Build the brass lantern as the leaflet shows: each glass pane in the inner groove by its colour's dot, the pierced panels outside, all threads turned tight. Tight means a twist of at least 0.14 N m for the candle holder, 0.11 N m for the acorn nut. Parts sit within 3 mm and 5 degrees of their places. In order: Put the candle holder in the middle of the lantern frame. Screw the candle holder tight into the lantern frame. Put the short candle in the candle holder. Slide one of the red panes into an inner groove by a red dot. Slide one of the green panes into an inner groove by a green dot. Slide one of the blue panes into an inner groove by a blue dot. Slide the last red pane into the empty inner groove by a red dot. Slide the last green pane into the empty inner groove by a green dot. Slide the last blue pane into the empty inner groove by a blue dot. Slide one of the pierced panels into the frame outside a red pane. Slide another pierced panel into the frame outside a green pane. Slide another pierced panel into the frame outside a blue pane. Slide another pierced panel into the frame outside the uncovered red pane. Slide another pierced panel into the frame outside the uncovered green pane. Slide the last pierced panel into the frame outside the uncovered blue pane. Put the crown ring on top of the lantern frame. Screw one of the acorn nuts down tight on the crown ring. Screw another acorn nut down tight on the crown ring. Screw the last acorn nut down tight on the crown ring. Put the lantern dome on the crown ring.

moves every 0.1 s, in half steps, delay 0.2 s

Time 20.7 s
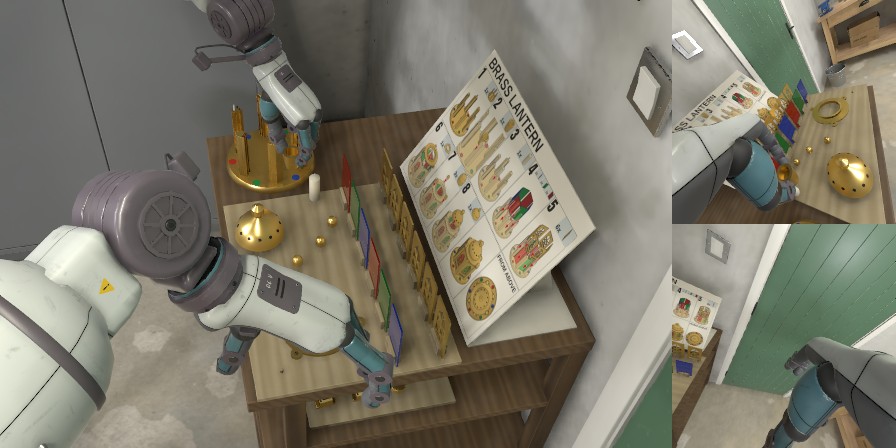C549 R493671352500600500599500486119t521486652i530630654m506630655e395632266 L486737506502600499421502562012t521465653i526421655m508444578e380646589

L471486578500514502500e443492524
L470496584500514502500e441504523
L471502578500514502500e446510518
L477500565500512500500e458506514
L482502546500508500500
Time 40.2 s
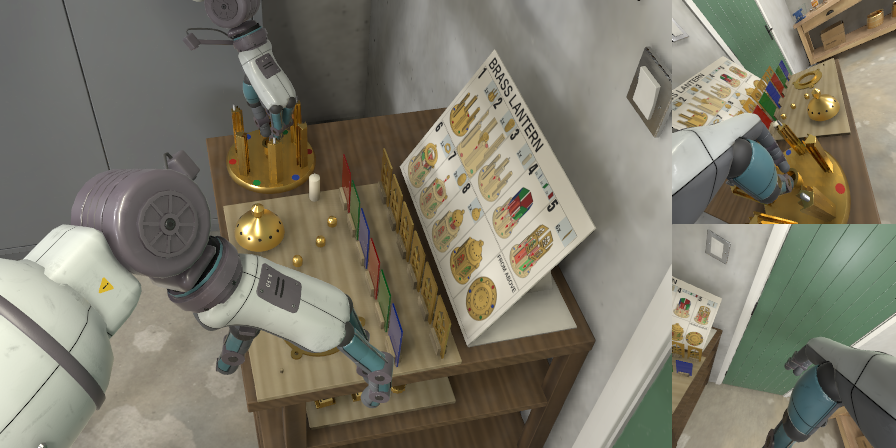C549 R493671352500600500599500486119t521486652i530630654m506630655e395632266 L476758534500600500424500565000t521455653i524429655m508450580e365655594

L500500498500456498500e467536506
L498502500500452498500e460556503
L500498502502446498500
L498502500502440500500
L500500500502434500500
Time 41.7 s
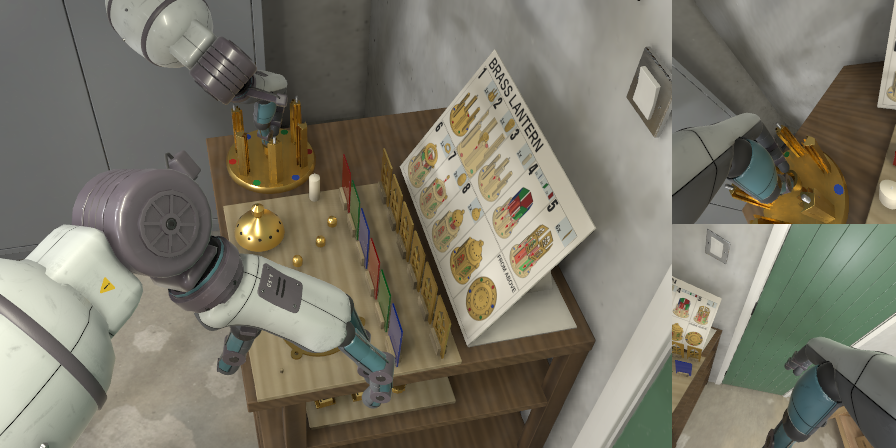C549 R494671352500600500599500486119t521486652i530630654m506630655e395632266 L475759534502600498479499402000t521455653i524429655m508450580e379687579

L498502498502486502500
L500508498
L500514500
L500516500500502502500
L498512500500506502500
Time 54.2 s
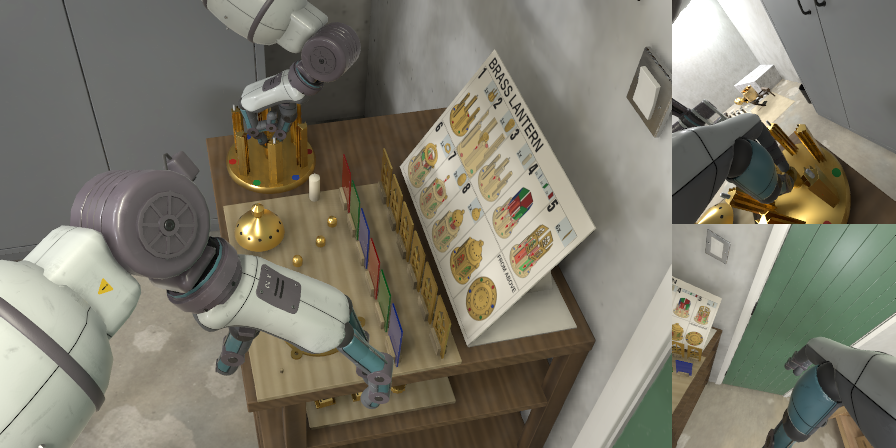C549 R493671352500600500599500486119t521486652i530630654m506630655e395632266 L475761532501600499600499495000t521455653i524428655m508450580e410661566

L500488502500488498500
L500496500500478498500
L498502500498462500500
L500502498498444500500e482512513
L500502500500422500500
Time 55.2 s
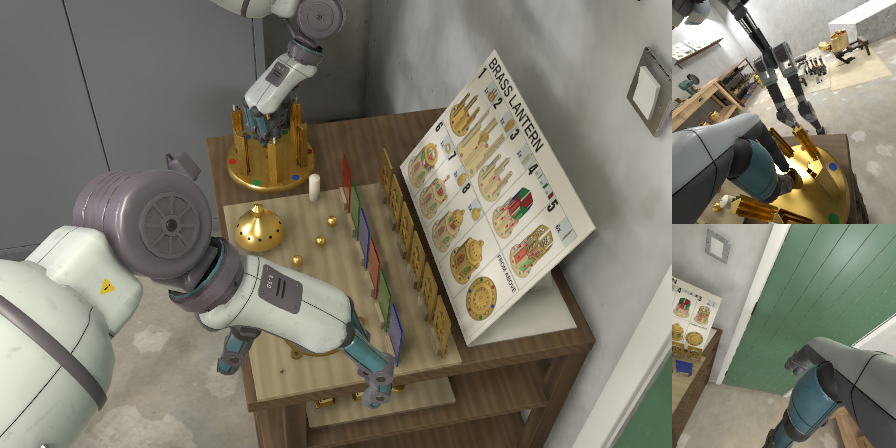C549 R494671352500600500599500486119t521486652i530630654m506630655e395632266 L475759533500600501552499585000t521455653i524428655m508450580e394665578

L498500502497396496500
L500498502497400496500e407482549
L498502500495410497500
L500498500497420496500e438472531
L498498500499432496500
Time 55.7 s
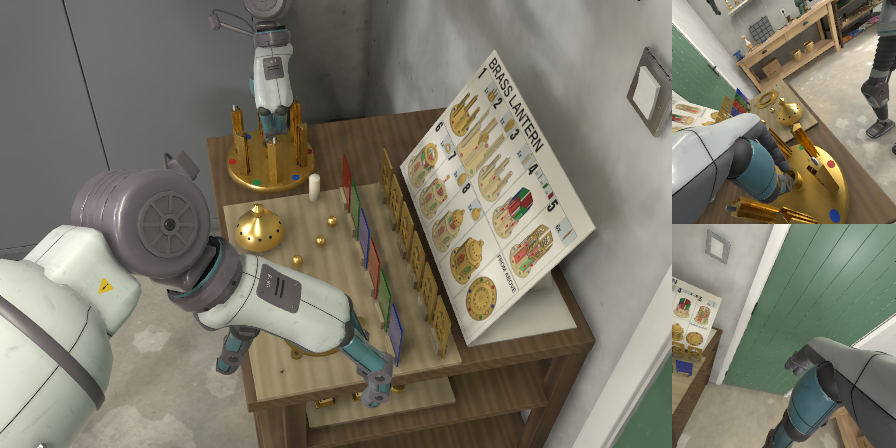C549 R493671352500600500599500486119t521486652i530630654m506630655e395632266 L475759534499600501461499592000t521455653i524428655m508450580e371662591

L500498498499444496500e474460515
L498500498499450496500e490454510
L500498500500454498500
L496502499498458498500e481500505
L498500498500460498500e468532506
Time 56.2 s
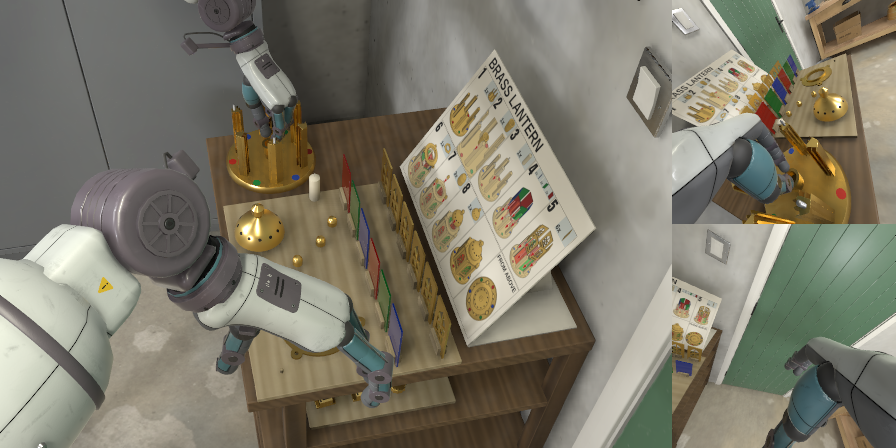C549 R493671352500600500599500486119t521486652i530630654m506630655e395632266 L475759534500600500417500556000t521455653i524428655m508450580e366651595

L498502498500456500500e462554505
L498502498500450500500
L500500502502444498500
L502498500504436497500
L500500500502428500500
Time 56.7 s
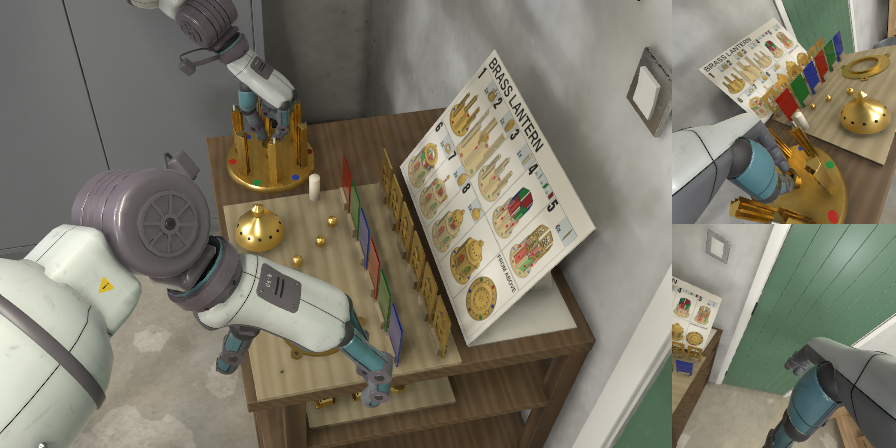C549 R493671352500600500599500486119t521486652i530630654m506630655e395632266 L475759534500600498402500518000t521455653i524428655m508450580e358662595

L500500500502418500500
L500502500504408499500e540550473
L500502498504400499500
L502500498504396501500e575554454
L498504498503394504500e590546448
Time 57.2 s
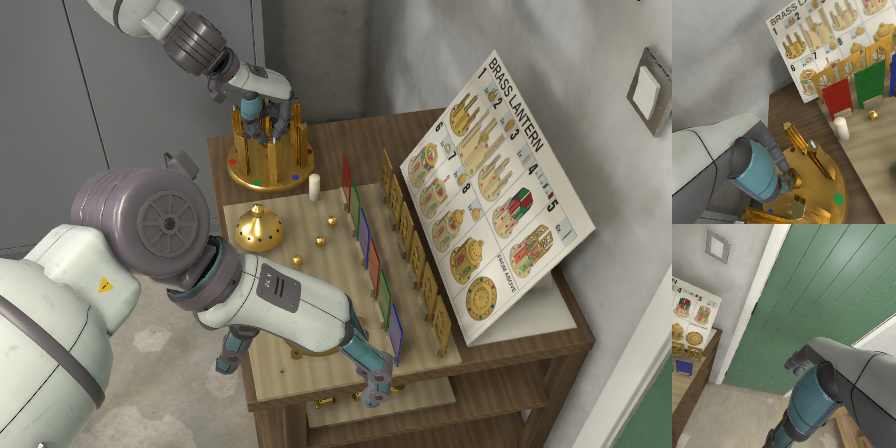C549 R493671352500600500599500486119t521486652i530630654m506630655e395632266 L475759534501600497425499434000t521455653i524428655m508450580e364676590

L500500498505398503500e590538446
L500498498505430503500
L499500496505462505500
L498500498503478504500
L498502498503482504500
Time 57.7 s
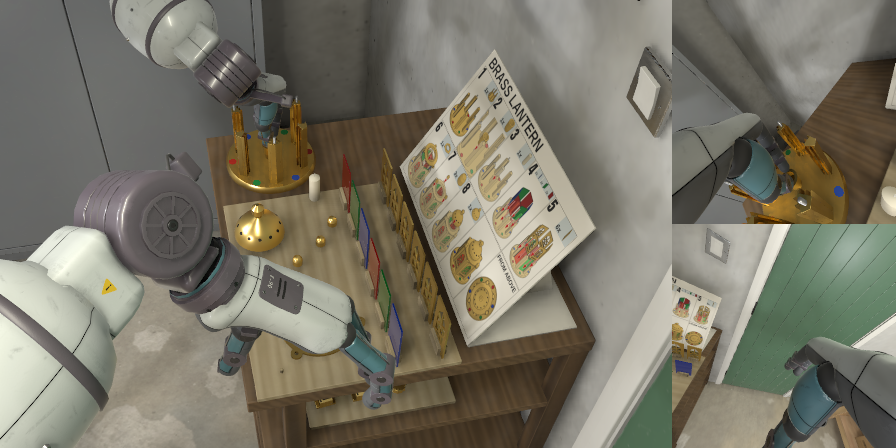C549 R494671352500600500599500486119t521486652i530630654m506630655e395632266 L475759534502600498480499402000t521455653i524428655m508450580e381685579

L500508500
L502512500
L500514500500502500500
L498512500500506500500
L498514500500510500500
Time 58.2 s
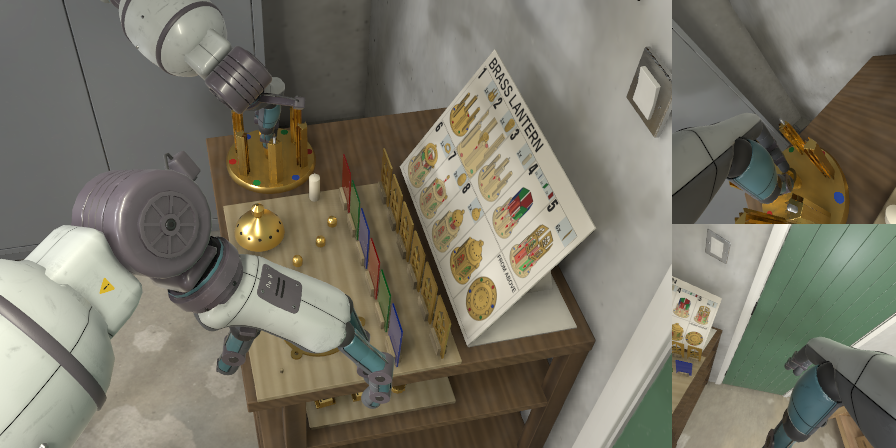C549 R493671352500600500599500486119t521486652i530630654m506630655e395632266 L475761534501600499488499401000t521455653i524428655m508450580e383687577

L498512498498514502500
L498512498498526502500e487486517
L500512500498538500500e476478525
L500508500498554500500e457482530
L500508500498570500500
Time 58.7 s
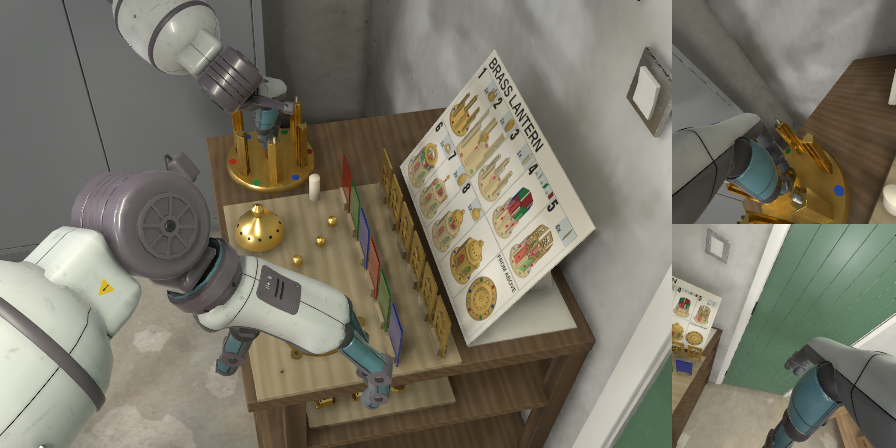C549 R493671352500600500599500486119t521486652i530630654m506630655e395632266 L475761534501600500469500405000t521456653i524429655m508450580e379684580

L500508500498588500500
L500510500498602500500
L498510498496606501500e428446543
L498508498496602501500e443444536
L498510500496590499500e464452525
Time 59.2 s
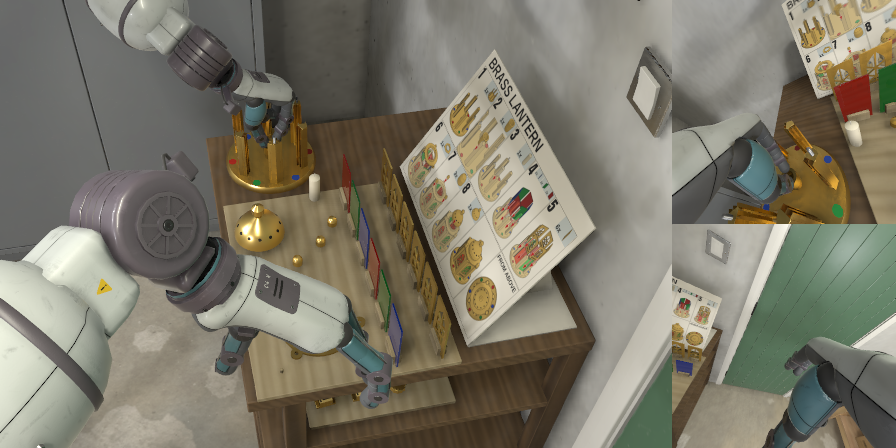C549 R493671352500600500599500486119t521486652i530630654m506630655e395632266 L475761534500600501405500468000t521456653i524429655m508450580e363674591

L498510498496580501500e483456517
L498510498496568501500e500456510
L498510500496558501500
L498508500498554500500
L498508500498548500500
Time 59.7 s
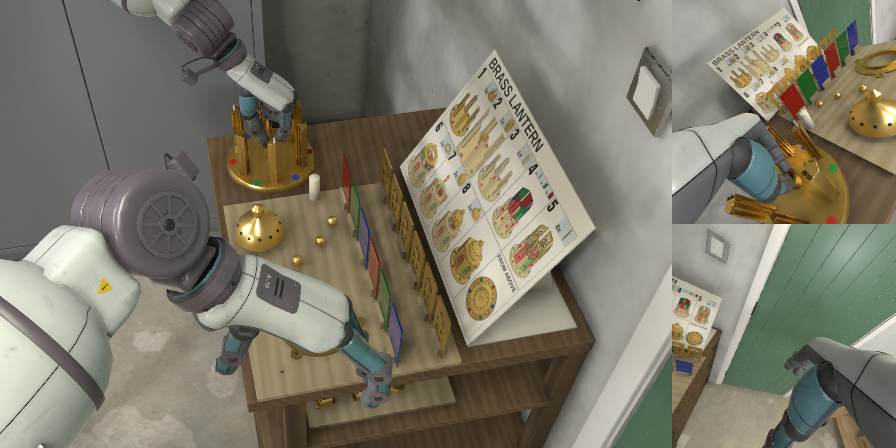C549 R493671352500600500599500486119t521486652i530630654m506630655e395632266 L475761533501600500404501529000t521456653i524429655m508450580e360661595

L500508500500544502500
L500508500500544502500
L500508500500546502500e511524492
L500508500500548502500e502550489
L498508500498552502500e508556486
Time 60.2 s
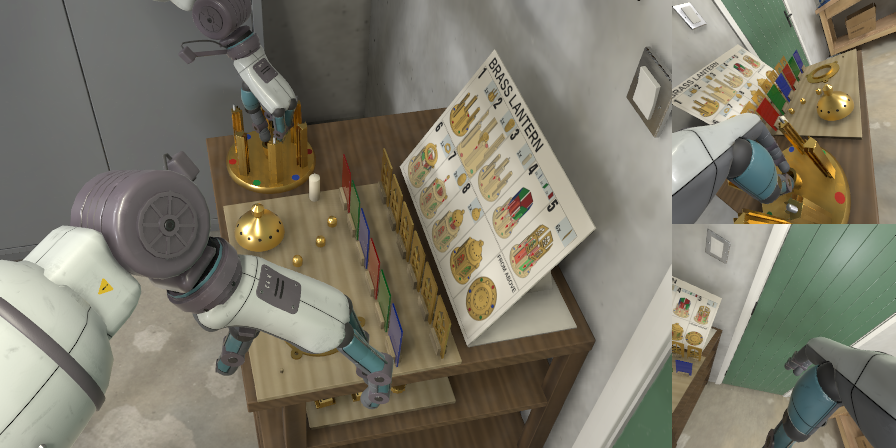C549 R493671352500600500599500486119t521486652i530630654m506630655e395632266 L476761533502600500425501566000t522456653i524429655m508450580e365658594

L498508500498564500500e525548481
L500508500500576500500
L500510500500586502500
L500510498502594502500i500501500e584522457
L498510498502600502500e595512451
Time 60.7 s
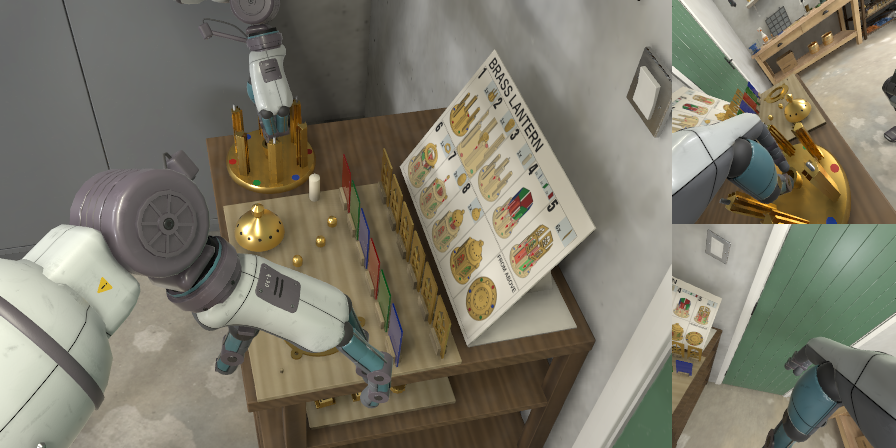C549 R493671352500600500599500486119t521486652i530630654m506630655e395632266 L476761533502600499488501599000t521455653i524428655m508450580e373669589

L498510500503604504500e600506444
L498508500503608504500e599502440
L500508500504610501500e591494439
L500510500504608501500e585478442
L498510502504604501500e573474451
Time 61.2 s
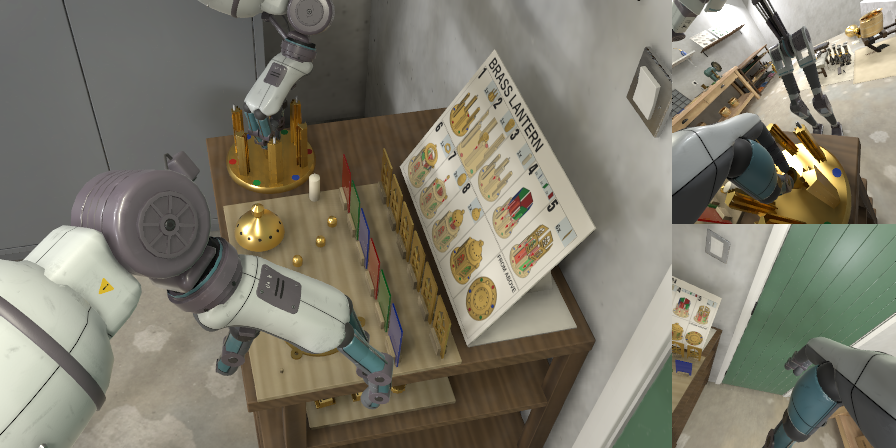C549 R493671352500600500599500486119t521486652i530630654m506630655e395632266 L475761532503600498577499564000t521455653i524428655m508450580e396670575

L499508504504588501500e550482463
L500508502504568501500e532490476
L500508502504552501500e524490484
L500508502502540500500e514492489
L502508502500522500500
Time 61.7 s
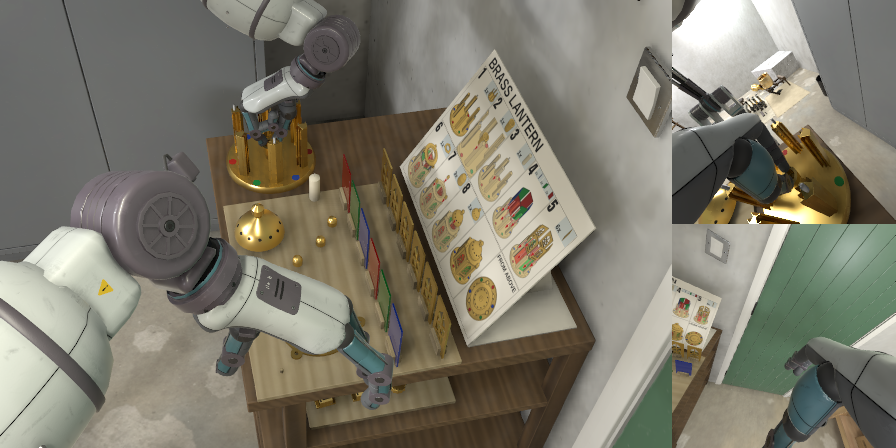C549 R493671352500600500599500486119t521486652i530630654m506630655e395632266 L474761532501600499600499505000t521455653i524429655m508450580e408664567

hold
hold
L500508502
L500506502
L500496502
L500488502500496500500
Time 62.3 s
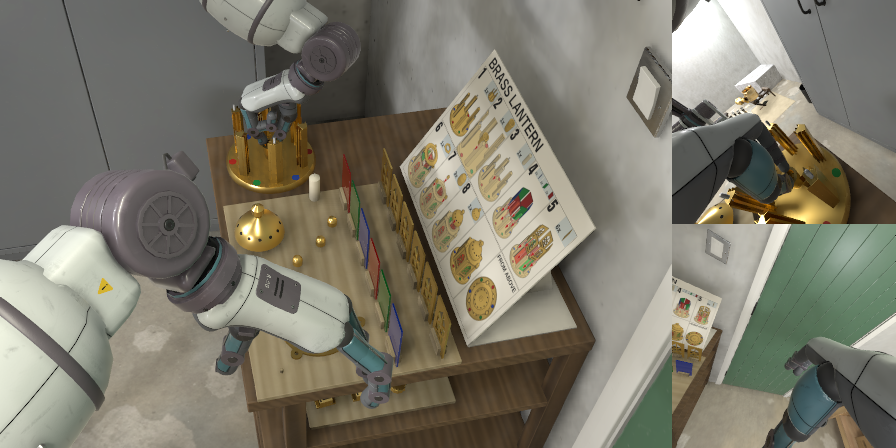C549 R493671352500600500599500486119t521486652i530630654m506630655e395632266 L475761532500600499600499495000t521455653i524428655m508450580e409664567

L500490502500486500500
L500496500500476500500
L500500498500460500500
L500502500500442500500e480510516
L500504502500420498500
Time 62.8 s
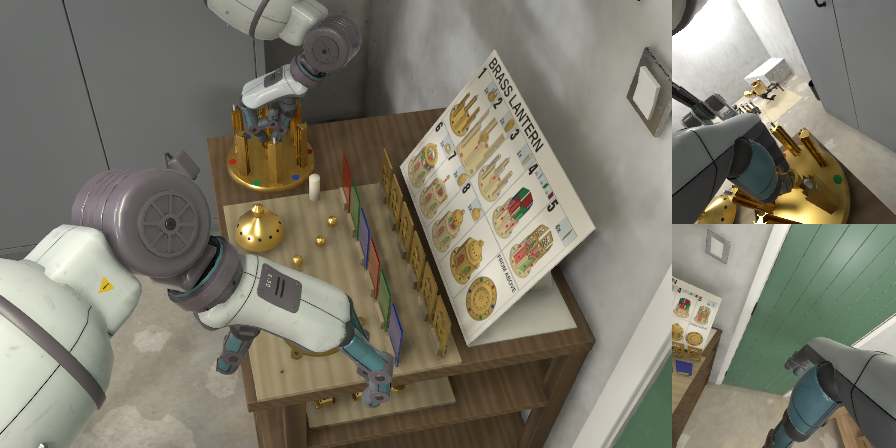C549 R493671352500600500599500486119t521486652i530630654m506630655e395632266 L475759533501600500599499514000t521455653i524429655m508450580e407664568

L500502502498402498500e446514540
L500500502498392498500
L500498502498390498500e418508555
L498502502496392499500
L500500502496394499500e403498558
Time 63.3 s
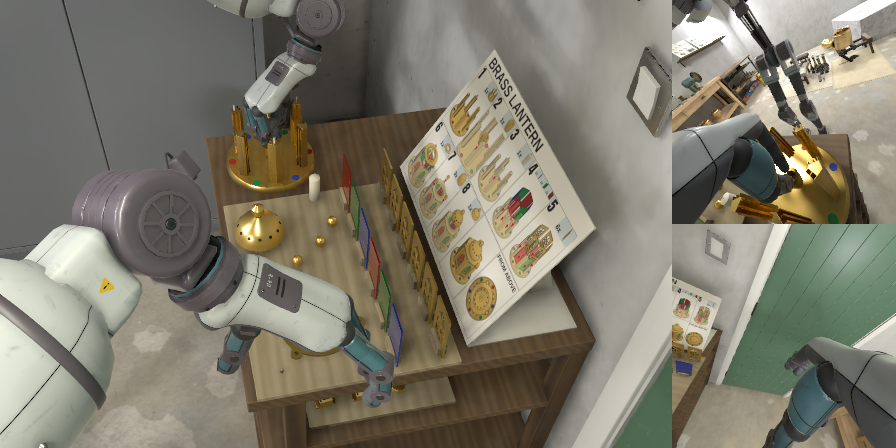C549 R493671352500600500599500486119t521486652i530630654m506630655e395632266 L475759533500600501541499591000t521455653i524429655m508450580e392667579

L498500502498396498500
L500498502497400496500e407484549
L500498500497410494500
L498498500497422496500
L498500500497434496500e459464521
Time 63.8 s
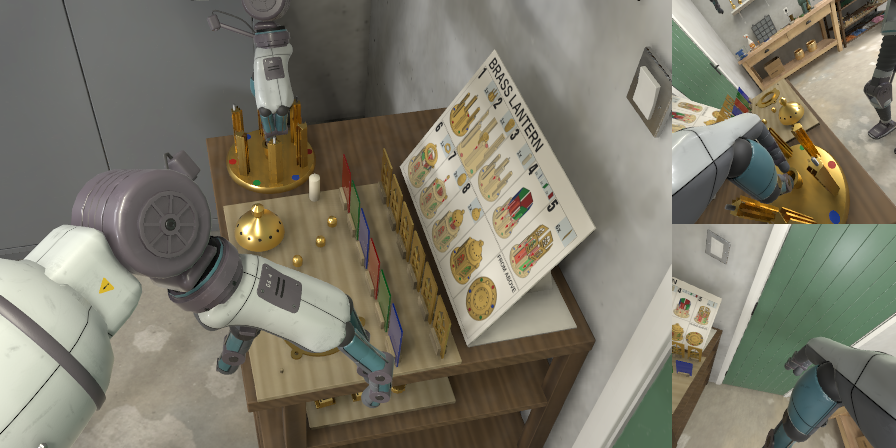C549 R493671352500600500599500486119t521486652i530630654m506630655e395632266 L476759534499600501459499591000t521455653i524429655m508450580e370664591

L498500500499442496500
L500500500500448498500e484462511
L498502498500452498500e483482509
L497498496500454498500e473512507
L497500496500454498500e464542504
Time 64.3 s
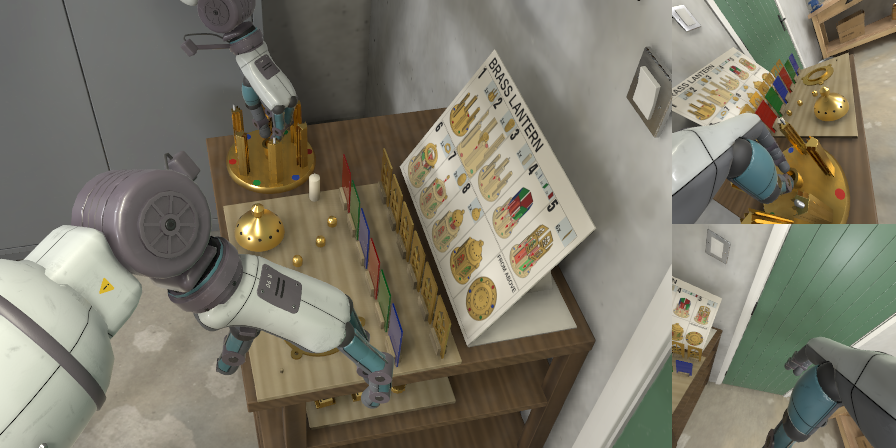C549 R493671352500600500599500486119t521486652i530630654m506630655e395632266 L475759534500600500418500557000t521455653i524429655m508450580e363656595

L500500500502450498500e462556501
L498502500502446498500
L500500500502438498500
L500500500502432500500
L500500500502422500500
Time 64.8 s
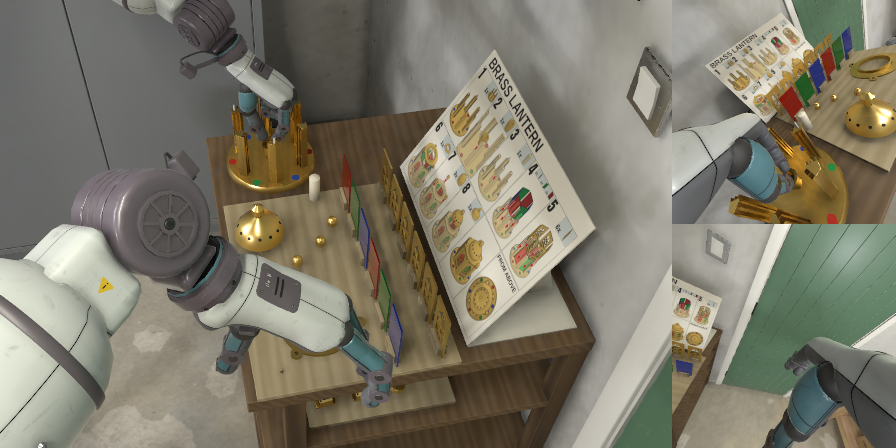C549 R493671352500600500599500486119t521486652i530630654m506630655e395632266 L475759534500600498401500510000t521455653i524429655m508450580e356668595

L500500500504412499500e532548476
L500502500504404499500
L502500498504398499500e570556457
L499502496502394502500e584552449
L499502496503392504500e593544441
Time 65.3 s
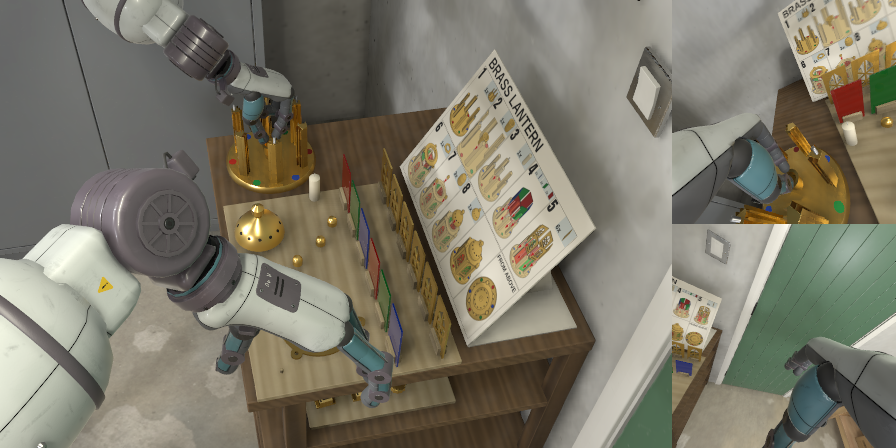C549 R493671352500600500599500486119t521486652i530630654m506630655e395632266 L475759534501600497426499432000t521455653i524429655m508450580e365681588

L500500498505416505500
L500500498505452505500
L498502498505474503500
L498500500502480502500
L498504498502486502500
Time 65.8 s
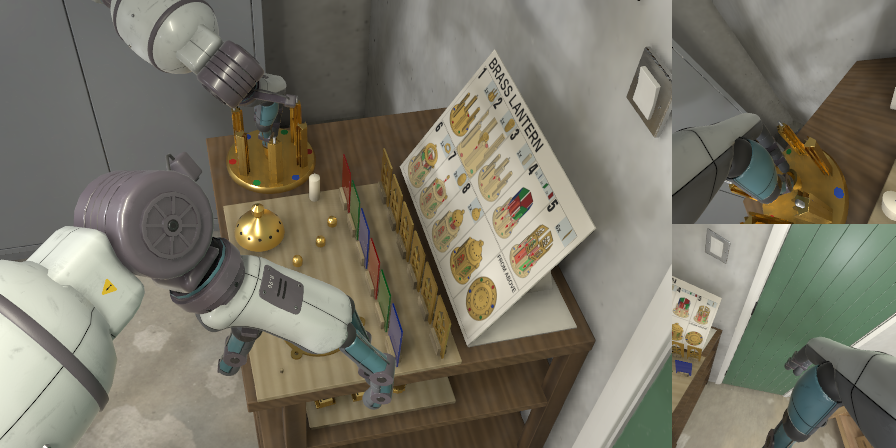C549 R494671352500600500599500486119t521486652i530630654m506630655e395632266 L475759534502600498482499402000t521455653i524429655m508450580e379690577

L500510498
L502514500500502502500
L500514500500506502500
L498514500500508500500
L498514498498512500500e495494507
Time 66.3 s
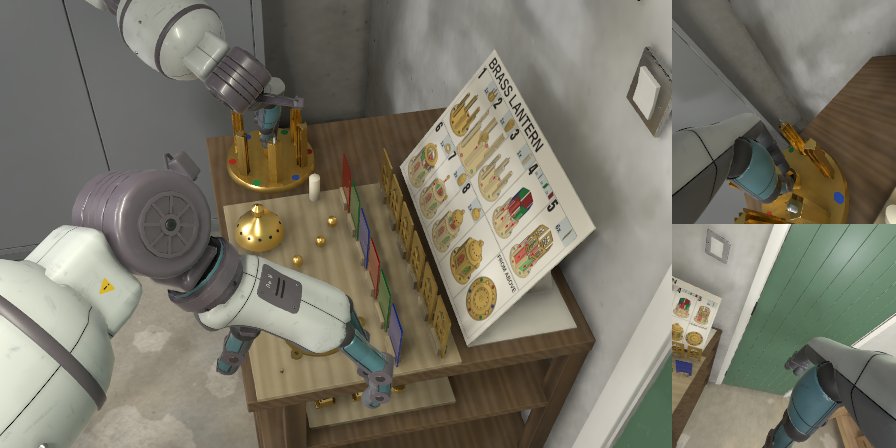C549 R493671352500600500599500486119t521486652i530630654m506630655e395632266 L475761534501600500487500401000t521455653i524430655m508450580e380691576

L500514498498522502500e490488514
L500514500498532502500e481484520
L500514498498548502500e464484527
L498514498498564500500e447484534
L498512500496582501500e433470544
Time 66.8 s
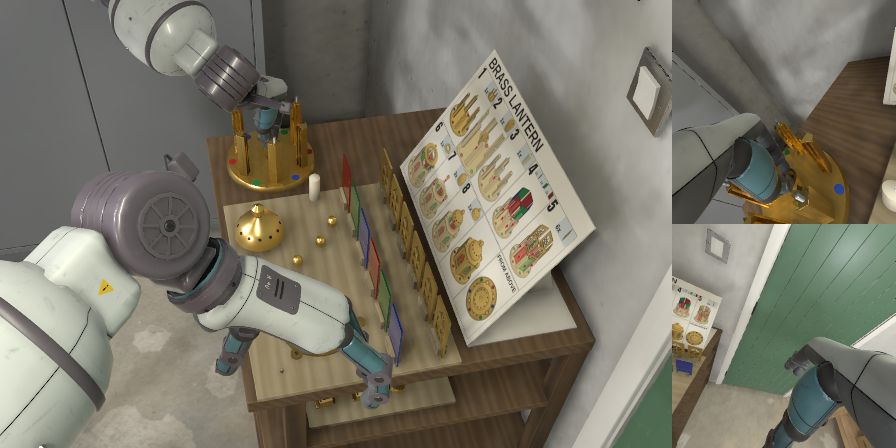C549 R493671352500600500599500486119t521486652i530630654m506630655e395632266 L475761534501600500462501407000t521456653i524430654m508450580e376687580

L498514500496598503500e425454550
L498514500498604500500e427448545
L496514501496604501500e436446540
L496512501496594501500e455450530
L496514501496582501500e475456521
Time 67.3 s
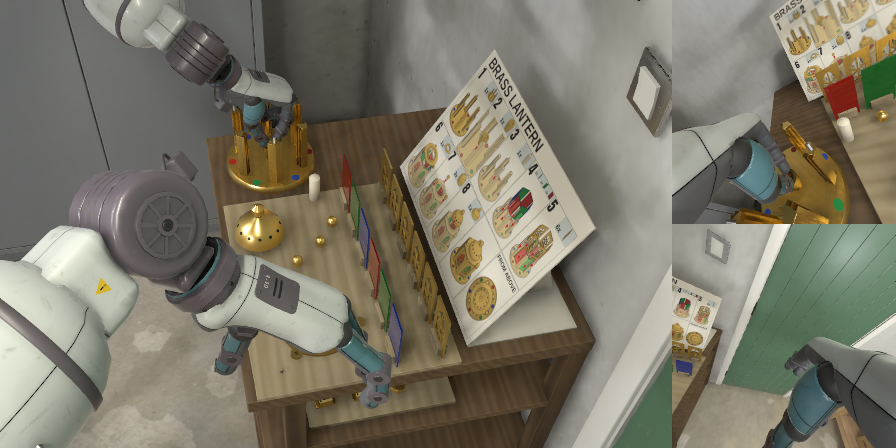C549 R493671352500600500599500486119t521486652i530630654m506630655e395632266 L475761533501600501402501479000t521456653i525431654m508450580e360675591

L496514503498572500500e492458514
L496512503498562502500
L498512502498554502500
L498512502498550502500
L499512504498548502500
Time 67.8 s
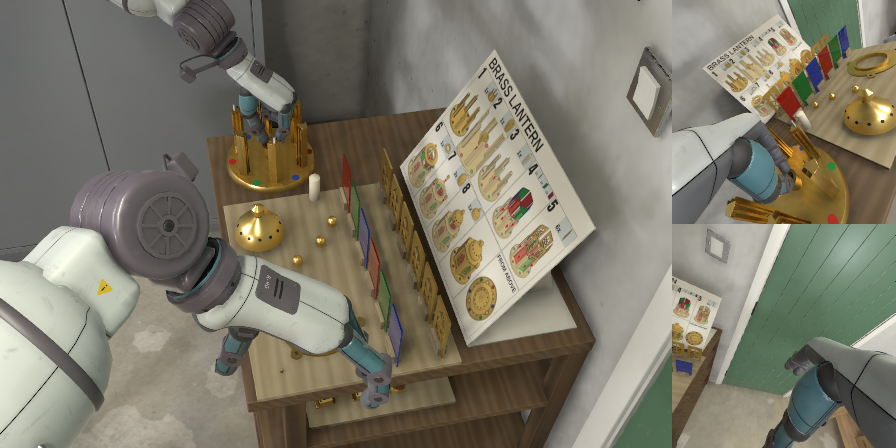C549 R493671352500600500599500486119t521486652i530630654m506630655e395632266 L475760533501600500406501534000t521456653i525431654m508450580e358664595

L501512504500546502500
L498512502500548502500
L498512502500550502500e525506490
L500512502500552502500e528514487
L500508502500560502500e534524484
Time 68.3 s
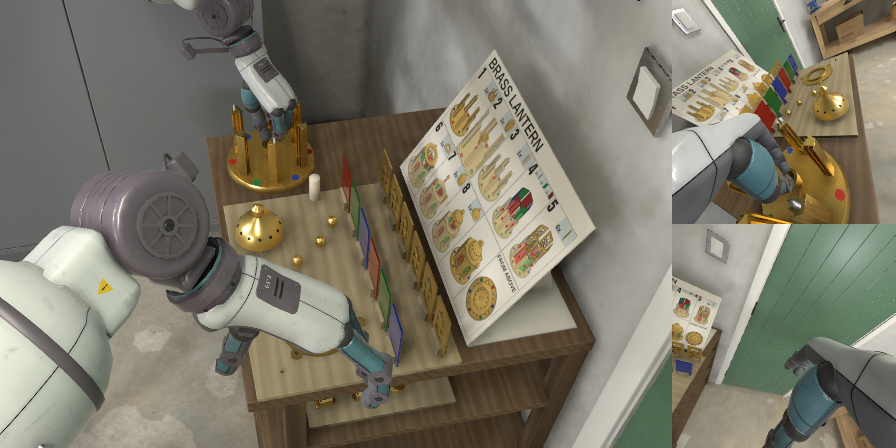C549 R493671352500600500599500486119t521486652i530630654m506630655e395632266 L475761533502600500430501571000t521456653i524429655m508450580e364661594

L498508500500568502500e541530479
L498510498500578502500e558528472
L498510498500590502500e575522463
L498510498500598502500e589518452
L500508500502602502500e596510445
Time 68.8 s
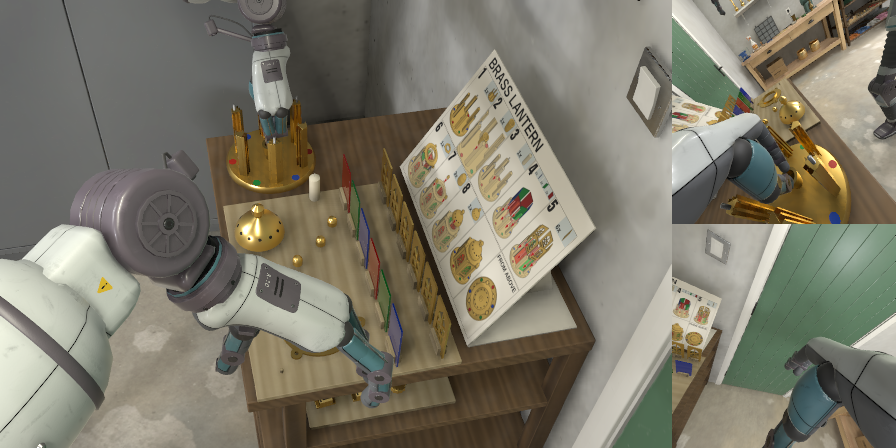C549 R493671352500600500599500486119t521486652i530630654m506630655e395632266 L475761533502600499500501600000t521455653i524429655m508450580e377667588

L500508500504606501500e597504440
L498510500505608503500e595500439
L498510502505610503500e585494440
L498508502504610501500e574488446
L498508502504594501500e556486458
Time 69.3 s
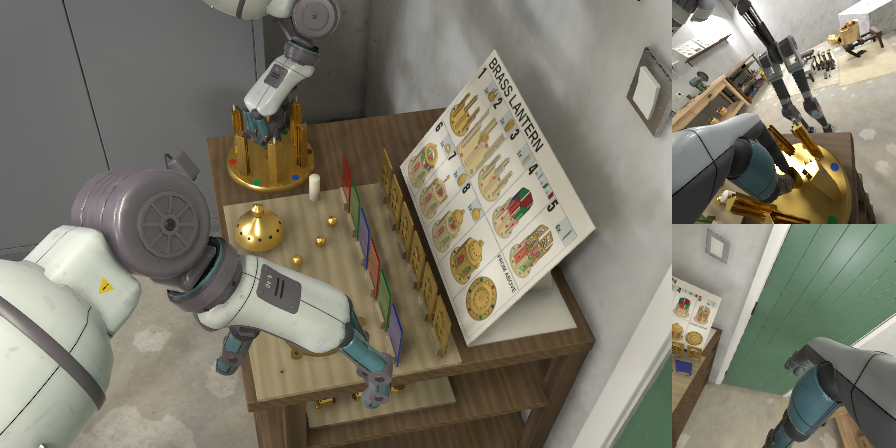C549 R493671352500600500599500486119t521486652i530630654m506630655e395632266 L475761532502600498578500562000t521455653i524429655m508450580e400667574

L500508502504574501500e539488469
L501508504502558502500e527490479
L501508504502546502500e518492487
L500508502502530500500e511496492
hold
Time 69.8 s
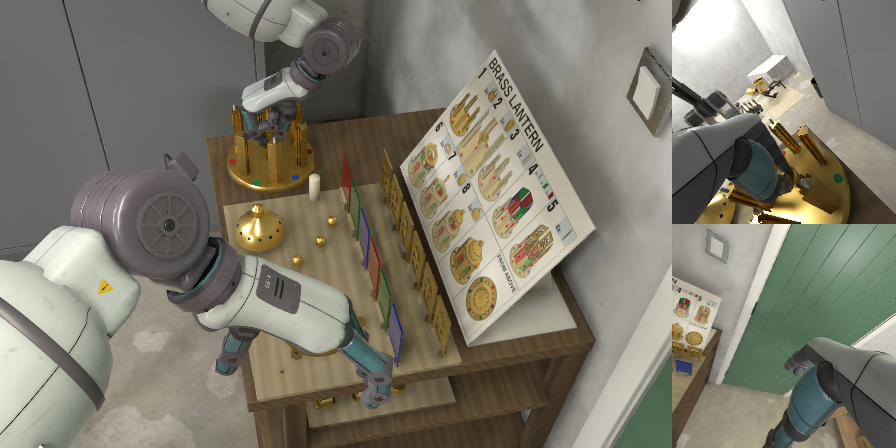C549 R493671352500600500599500486119t521486652i530630654m506630655e395632266 L475761532501600498600499500000t521455653i524428655m508450580e409664567

hold
hold
L500498502
L500488502500496500500
L502488502500488500500
L500496500500478500500
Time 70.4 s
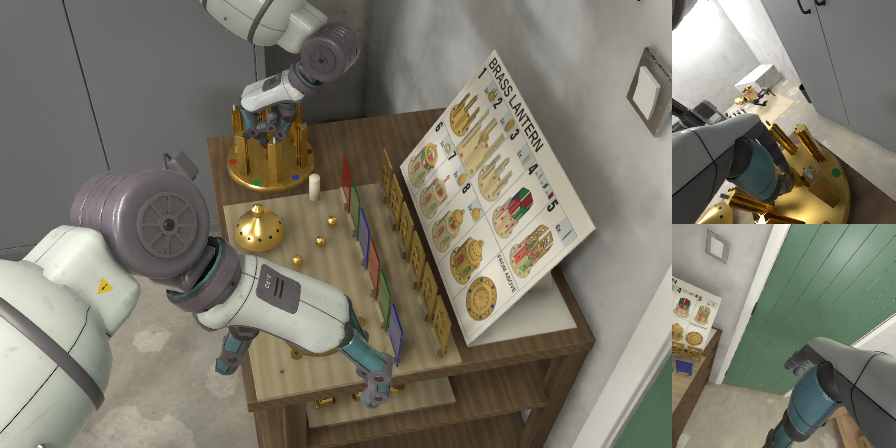C549 R493671352500600500599500486119t521486652i530630654m506630655e395632266 L474761533501600499600499496000t521455653i524428655m508450580e409663567

L498502498500462500500
L500502500500444500500e480510516
L500502502500422500500
L500502502498402498500e448516538
L500502502498392498500
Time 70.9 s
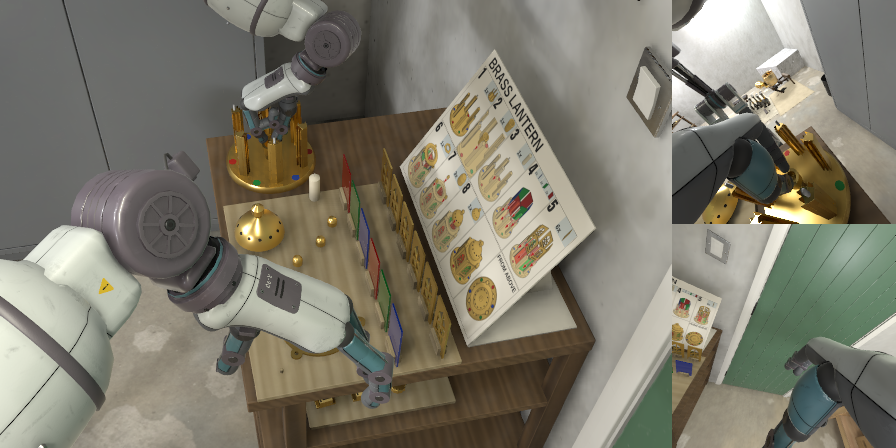C549 R493671352500600500599500486119t521486652i530630654m506630655e395632266 L475760533501600500592499540000t521455653i524429655m508450580e404665571

L500500502498392498500e420508555
L498502500498392498500
L500498502498392498500e403498560
L501498504495396497500
L498500502495400497500e407484549
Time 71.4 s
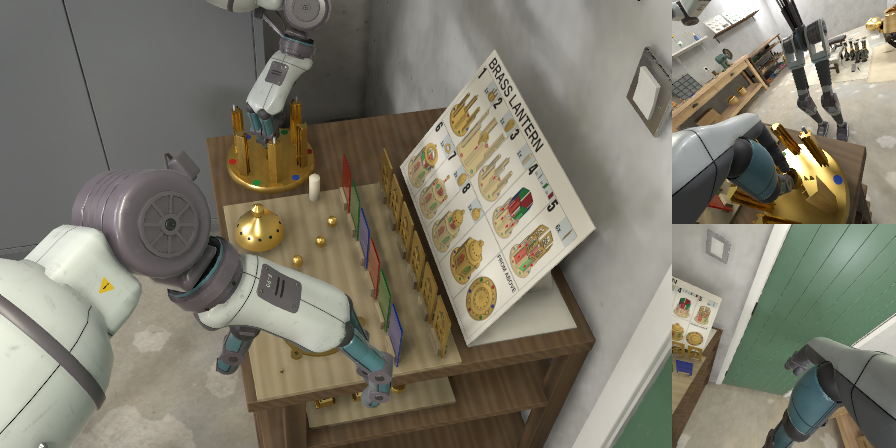C549 R493671352500600500599500486119t521486652i530630654m506630655e395632266 L475759533500600502514498599000t521455653i524429655m508450580e384667584

L496500501497410496500
L498498500499420496500
L498500500499432496500e457468522
L500500500497444496500e476458516
L500500498499450496500
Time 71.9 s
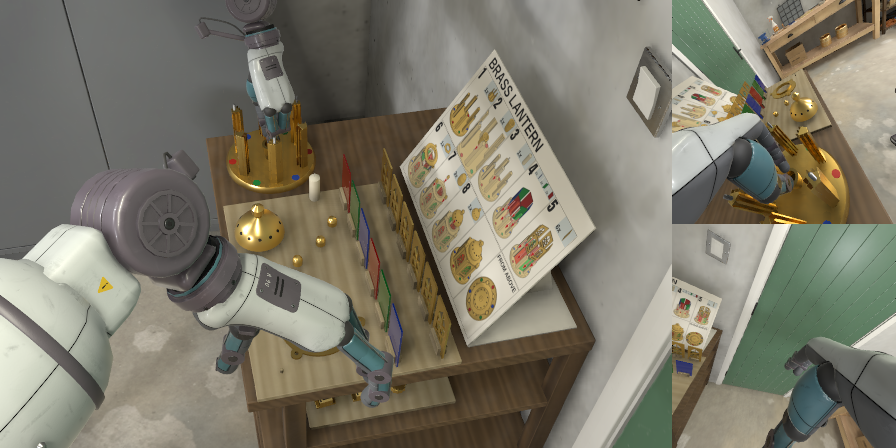C549 R493671352500600500599500486119t521486652i530630654m506630655e395632266 L475759534499600501443499582000t521455653i524429655m508450580e366660593

L498502498500454498500
L498498498500456498500e475506506
L498500498500456498500e464536504
L498502498500450498500e462556501
L498500500502446500500
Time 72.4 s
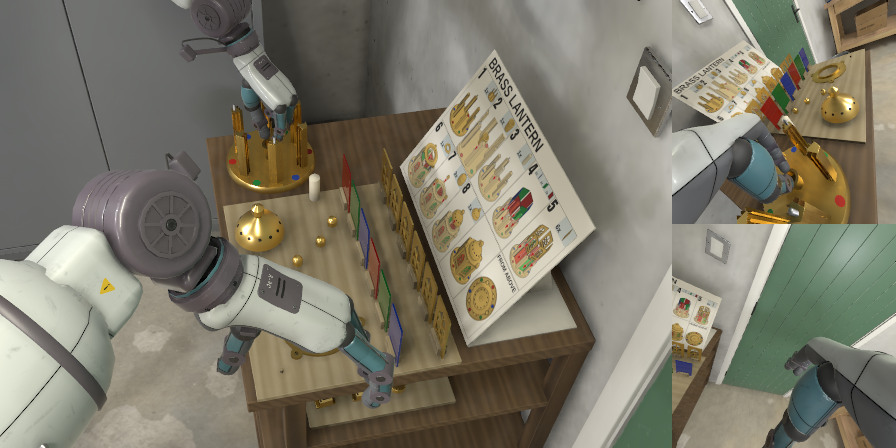C549 R493671352500600500599500486119t521486652i530630654m506630655e395632266 L475759533500600499410501544000t521455653i524429655m508450580e361658595

L500500500502440500500
L502500500502434498500
L500502500502426498500
L500500500502416500500
L500500500504406501500e547552469
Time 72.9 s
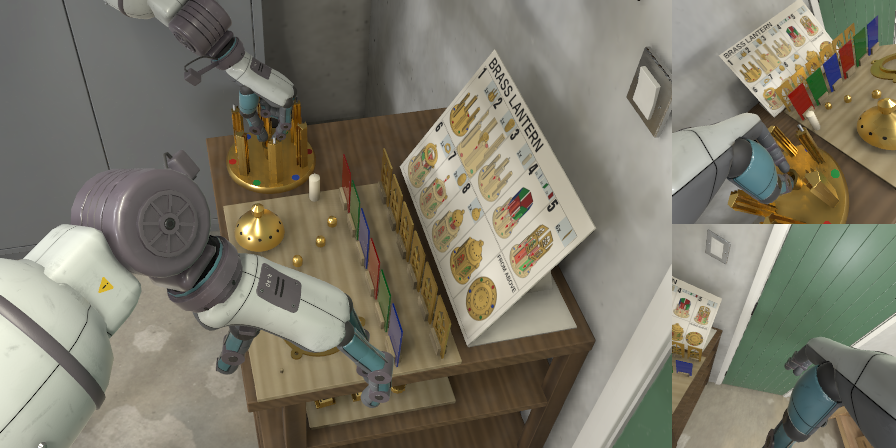C549 R493671352500600500599500486119t521486652i530630654m506630655e395632266 L475759534500600498400500494000t521455653i524429655m508450580e357671593

L500502498504398501500
L500502498504394501500e578556450
L498504498505394503500e592546445
L500500498505406503500
L499500496505440503500e556528460
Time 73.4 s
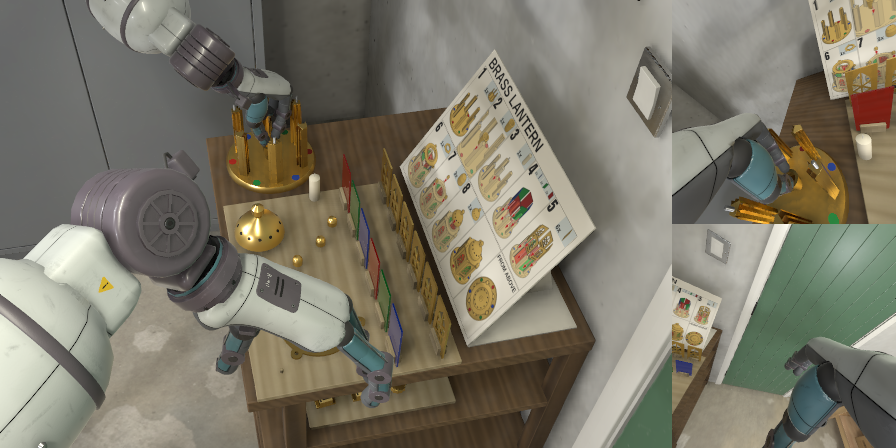C549 R493671352500600500599500486119t521486652i530630654m506630655e395632266 L475760534502600497445498416000t521455653i524429655m508450580e373685583

L498500498505468503500
L498500500503480504500
L498506498501484504500
L502508498
L500512500502500502500
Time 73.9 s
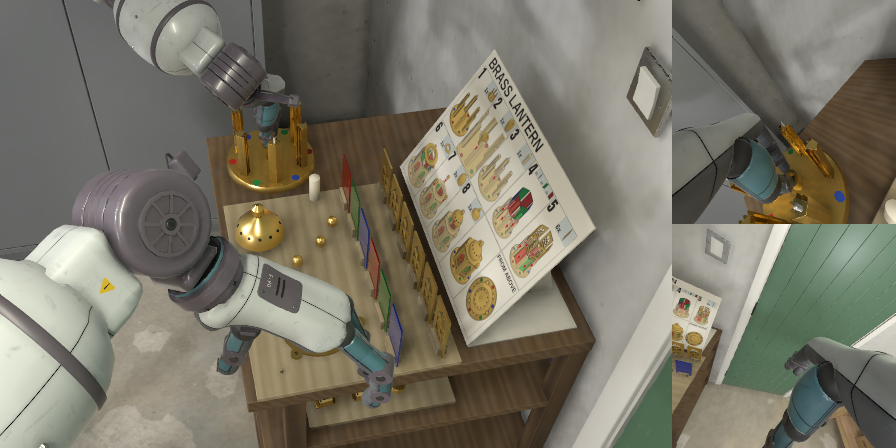C549 R493671352500600500599500486119t521486652i530630654m506630655e395632266 L474760533501600499488499401000t521455653i524429655m508450580e381690577

L500514500500504502500
L500514498500508500500
L498514498500510500500
L498514498498518500500
L498514500498530502500
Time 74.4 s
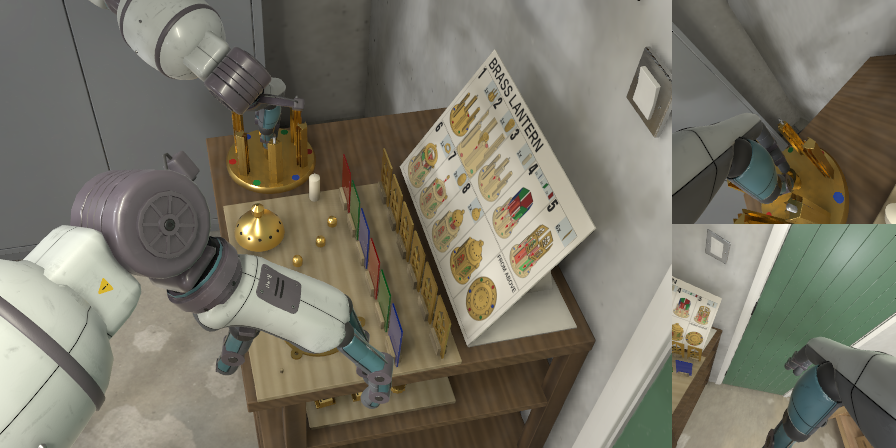C549 R493671352500600500599500486119t521486652i530630654m506630655e395632266 L475761534501600500484500401000t521455653i524429655m508450580e381690576

L498514500498544502500
L498512498498560502500
L498512500496576501500
L498514500496592501500
L498512500498602500500e425450548
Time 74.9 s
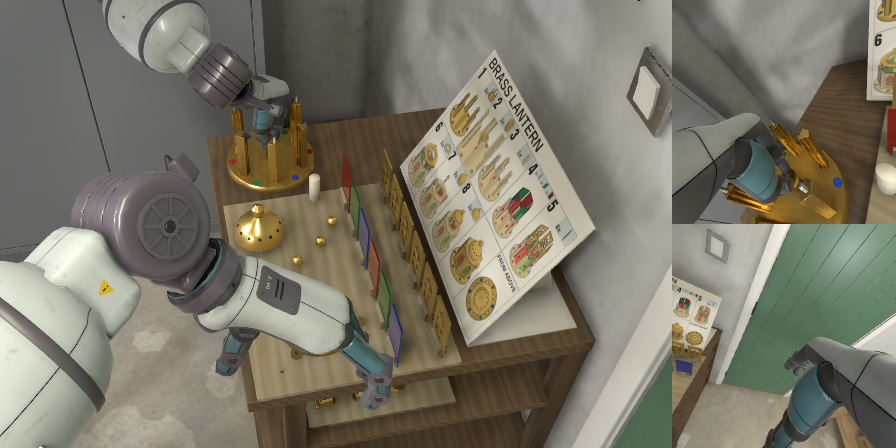C549 R493671352500600500599500486119t521486652i530630654m506630655e395632266 L475761534501600501447501415000t521456653i524430655m508450580e371684584

L496512501498604500500e436444542
L496512501496598501500e449448533
L496512503496586501500e469454522
L496514503496574503500e488456514
L498512502498564502500e503460508
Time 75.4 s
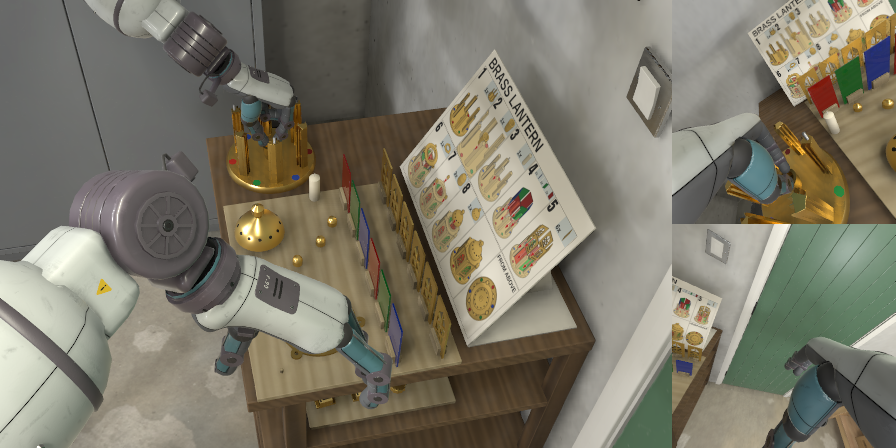C549 R493671352500600500599500486119t521486652i530630654m506630655e395632266 L475761533501600501401501489000t521456653i524430654m508450580e357670594

L498512502498556500500e513464506
L498512502498552500500
L498512502498548502500
L498512502500546502500
L498512502500548502500
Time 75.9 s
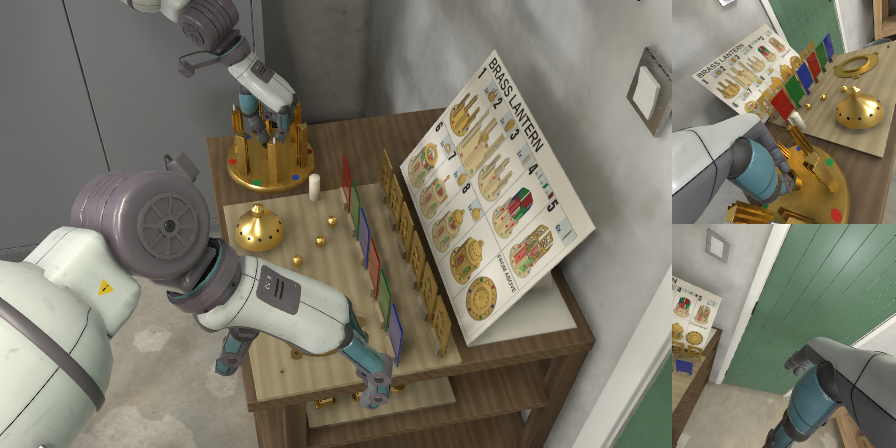C549 R493671352500600500599500486119t521486652i530630654m506630655e395632266 L475761533502600500410502544000t521456653i524431654m508450580e361660595

L500512502500548502500e516522489
L500512502500550502500e512542486
L500508500500558502500e517556481
L498508500500568502500e532554476
L498508498500580502500e554540470
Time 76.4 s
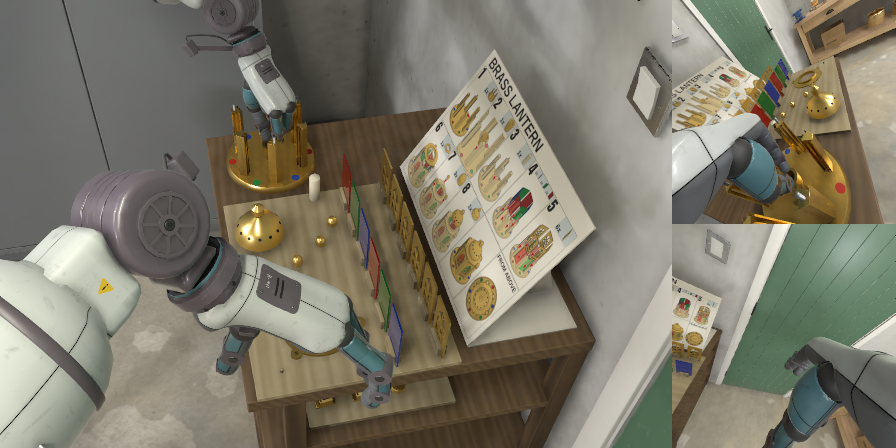C549 R493671352500600500599500486119t521486652i530630654m506630655e395632266 L476761534502600500439501579000t522456653i524429655m508450580e365667592

L498510498500590502500e575526463
L498508498501582504500e577516462
L498508500501562504500e561510467
L496508501503546504500e546506474
L496508501502540502500e541502477
